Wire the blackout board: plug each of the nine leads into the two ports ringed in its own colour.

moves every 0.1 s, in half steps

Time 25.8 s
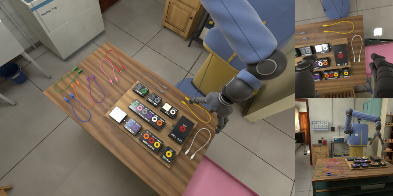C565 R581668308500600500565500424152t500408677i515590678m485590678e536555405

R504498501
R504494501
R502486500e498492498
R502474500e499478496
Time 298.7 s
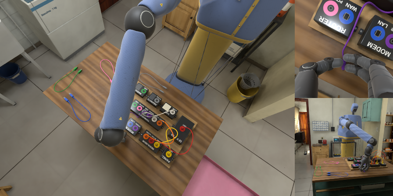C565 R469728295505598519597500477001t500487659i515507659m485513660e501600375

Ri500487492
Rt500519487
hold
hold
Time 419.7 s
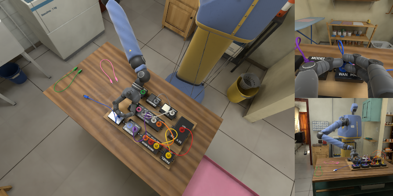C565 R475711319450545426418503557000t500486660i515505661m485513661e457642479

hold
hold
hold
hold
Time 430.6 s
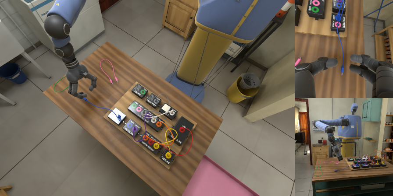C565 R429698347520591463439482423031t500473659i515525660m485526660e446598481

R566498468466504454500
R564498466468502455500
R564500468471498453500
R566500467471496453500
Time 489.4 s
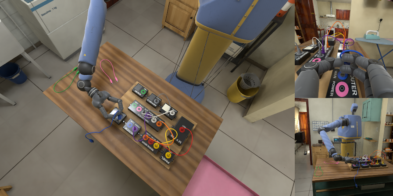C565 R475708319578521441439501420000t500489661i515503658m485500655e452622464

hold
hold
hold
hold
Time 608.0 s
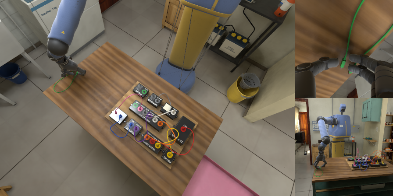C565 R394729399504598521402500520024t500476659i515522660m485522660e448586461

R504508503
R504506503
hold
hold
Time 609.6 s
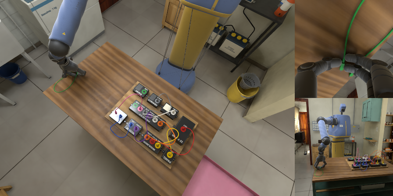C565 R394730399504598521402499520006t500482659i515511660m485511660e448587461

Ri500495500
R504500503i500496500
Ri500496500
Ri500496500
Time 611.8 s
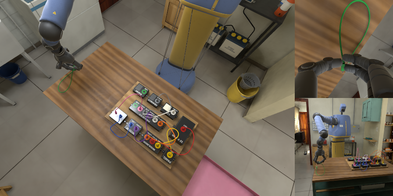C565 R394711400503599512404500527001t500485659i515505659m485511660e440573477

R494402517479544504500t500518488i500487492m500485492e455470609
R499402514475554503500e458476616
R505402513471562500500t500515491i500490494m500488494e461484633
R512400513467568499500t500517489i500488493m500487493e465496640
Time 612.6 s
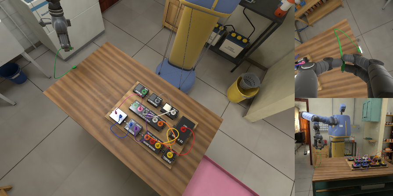C565 R398672402493595470458524587000t500485659i515505659m485511660e425567536

R593384462456570487500i500486492
R601392455456564487500e501502547
R608402451454560485500e501494523
R606422452455558481500
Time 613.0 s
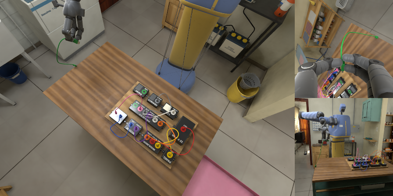C565 R420645392478581445511558581000t500485659i515505659m485511660e425567546

R604438452456556477500
R602458451457554471500
R599478455458552467500e499500453
R601492455456550465500e501500445
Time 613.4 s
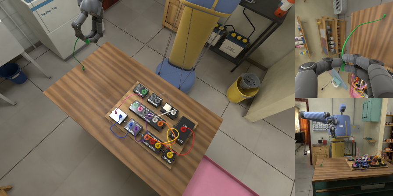C565 R441636382467567433551572547000t500485659i515505659m485511660e425566538

R614496454455544458500e503500435
R617502455462534457500e506502432
R610510459476518469500e506506430
R592520468489504483500e505512444
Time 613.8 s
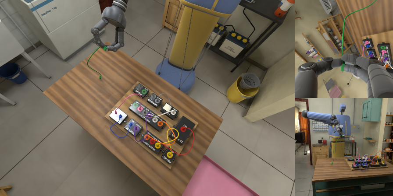C565 R461636373465558426576563514000t500485659i515505659m485511660e427565522

R571530480495498485500e503514466
R555540491494500478500e498526487
R541544500487508465500t500518489i500488493m500486493e491542514
R532544502480516449500t500516490i500489494m500487493e486556538
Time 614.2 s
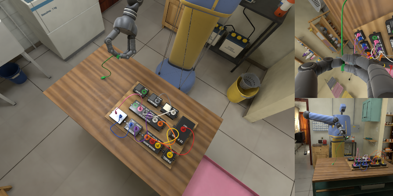C565 R475644368472558424585552509000t500485659i515504659m485511660e427569516

R529544506476522438500t500518488i500488493m500486492e485568554
R529544508472526429500t500520487i500486492m500484491e485572562
R529542506470528427500e486572558
R529544506470530425500e492568551
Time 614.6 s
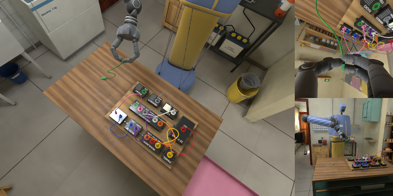C565 R483655369485553416599500483000t500485659i515504659m485511660e425582525

R529546506472528425500
R532544504473528423500
R532544504473528423500
R532544504473528421500e503566515
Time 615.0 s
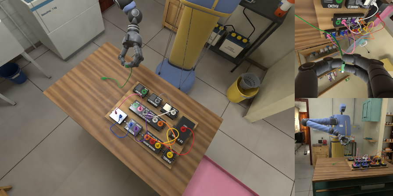C565 R488663369492544411581451469000t500485659i515504659m485511660e424596530

R532548504473530421500e505568503
R534552505474532419500e510580490
R532556504474532419500e516592481
R532562502474532419500e520596473
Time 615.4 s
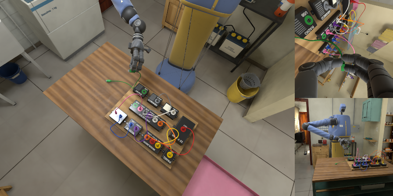C565 R496675370493530405523408469000t500485659i515504659m485511660e426611527

R532564504474534419500e528604461
R536566503474536419500e538618453
R536562501471540421500e549630449
R536558501472542419500e562638445
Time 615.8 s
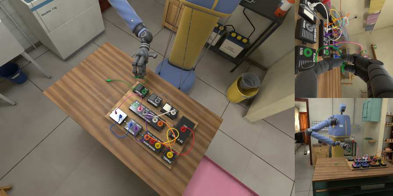C565 R502689370483520404460409488000t500485659i515504659m485511660e434634518

R538550502470544418500e574640446
R541542500468546418500e589644443
R537532499471540431500e586624450
R527520499479530453500e568590465
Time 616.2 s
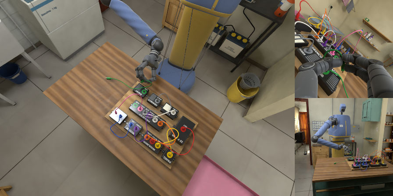C565 R509698370465516408418447522000t500485659i515504659m485511660e450661507

R520510500482524466500e559570471
R518510500484524468500e556562475
R519510498486522469500e564576495
R517510495486522471500e578594520
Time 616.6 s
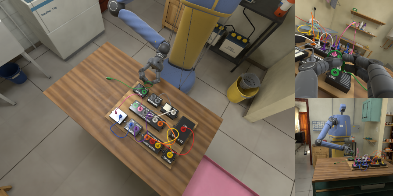C565 R512701370456516412413469538000t500485659i515504659m485511660e462676503

R517514497488522471500e591606533
R515514497487522473500e597600534
R509514494488522477500e595586525
R501518484491520484500e585568513
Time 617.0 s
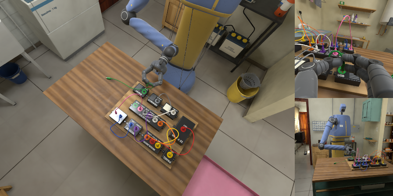C565 R515704369445520419417494555000t500485659i515504659m485511660e482696509

R491518476496514491500e565548509
R483510472499508496500t500518488i500488493m500485492e542530513
R482502476t500520486i500487492m500483491e523520515
R488498481e516514513
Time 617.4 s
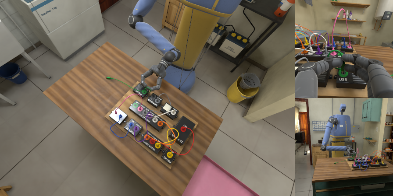C565 R511708363441522423421499561000t500485659i515504659m485511660e493704511

R494498491e508508512
Rt500518488i500488493m500485492e500502508
Rt500515491i500491495m500488494
R504496501
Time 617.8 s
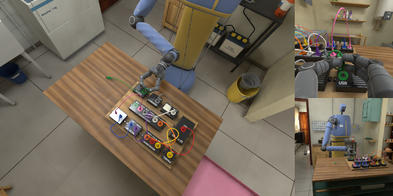C565 R510708362441522423421499561000t500485659i515504658m485511660e495706512

hold
hold
hold
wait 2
R502498498
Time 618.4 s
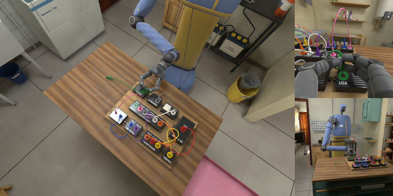C565 R510708362441521422421499561000t500485660i515503659m485511660e495706512

hold
hold
R504496501
hold
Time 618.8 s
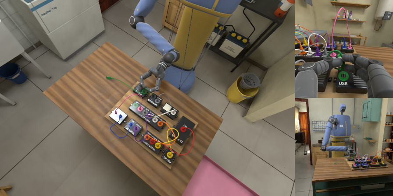C565 R510708361441521422421499561000t500485660i515503659m485511660e495706512

R504498503
R505500507498502502500
R506502509495502503500e514510511
R506502511495504503500e520514514
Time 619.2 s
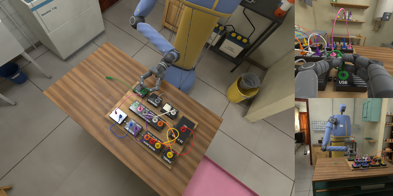C565 R510708362440520423421499561000t500485660i515503659m485511660e497707513

R506502511495504503500e518514512
R505504507e518512512
R501508504e517512516
R500508500500500502500e517512516
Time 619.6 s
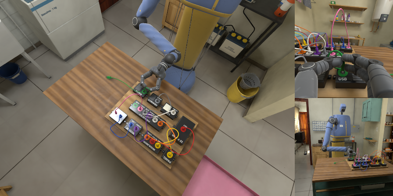C565 R511709364438518423422500563000t500485660i515503659m485511660e501710516

R500506498e518512514
R500506498e518512514
R500508498e518510514
R500506500e518510514
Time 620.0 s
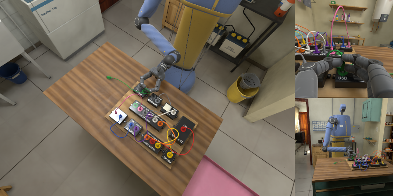C565 R510711363438517423422499563000t500485660i515503659m485511660e505713519

R502496500t500518488i500489494m500485492e496498499
Rt500519487i500488493
R500498500
Rm500484491
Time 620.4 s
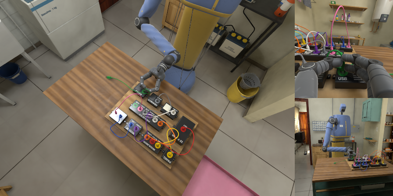C565 R510711363438517423422499563000t500485660i515503659m485511660e505713519

hold
hold
Rt500519487i500488493
Rt500520486i500487492m500483490
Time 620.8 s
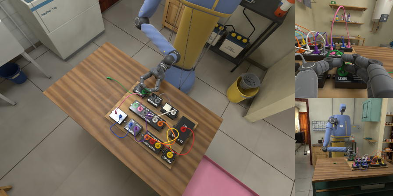C565 R510711363438517423422499563000t500485660i515503658m485511660e505713519

hold
R502498500500502500500
R502496498500506500500e526510493
R504496499500510500500e549520488
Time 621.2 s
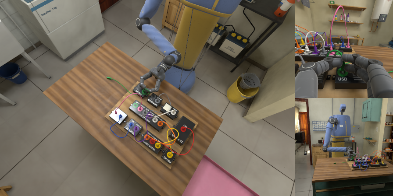C565 R510711363436517425424500565000t500485660i515503658m485511660e507714518

R506498501500512500500t500519487i500488493m500484491e559522490
R504500503500512502500t500516490i500491495m500486493e555520493
R504502501t500518488i500489494m500485492e543516501
R504506501t500519487i500488493m500483491e531512508
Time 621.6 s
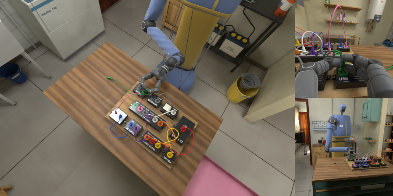C565 R510711363431517429428499569000t500485660i515503659m485511661e519718517

R504508503t500520486i500487492m500483490e524510513
R502510500e524510513
R502514500e523510515
R502498500500500500500e498500500
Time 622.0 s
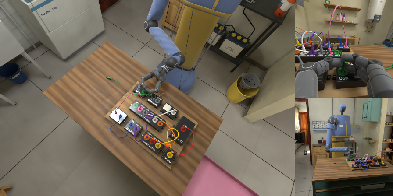C565 R510712363431516429428500570000t500485660i515503658m485511661e524720519

hold
hold
hold
hold
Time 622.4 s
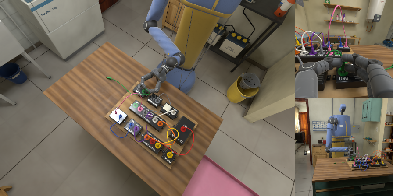C565 R510712363431517429428500570000t500485660i515502658m485511661e523720518

hold
hold
R504500503e505502505
R503498505e514506511
R504500503e522508513
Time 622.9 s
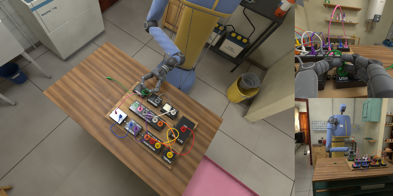C565 R510712363431517429428500570000t500485660i515502658m485511661e524720519

R504502503e524508513
R504506503e518506512
R504510503
R502512502
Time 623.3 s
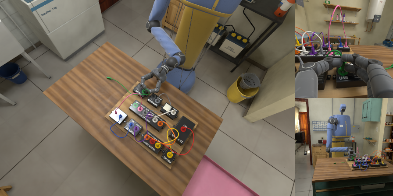C565 R510712363431516429428500570000t500485660i515502658m485511661e528722521

R502516502
R502498500
hold
hold
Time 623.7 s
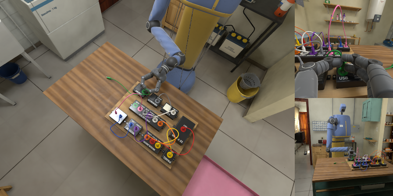C565 R510712363431517429428500569000t500485660i515502658m485511661e529722521

hold
hold
hold
R502498502
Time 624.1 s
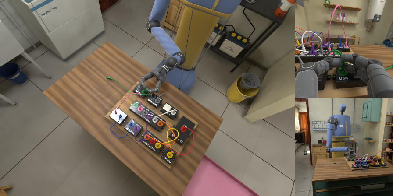C565 R510712363431517429428500570000t500485660i515502658m485511661e529722521

R501496504
hold
R501496504
hold
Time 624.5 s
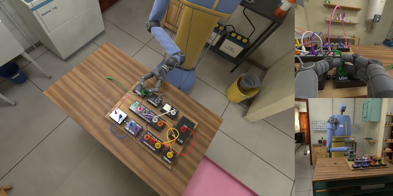C565 R510711363431517429428500570000t500485660i515502658m485511661e529722521

hold
R502500502
R502502502502500500500
R502506502
R502508502
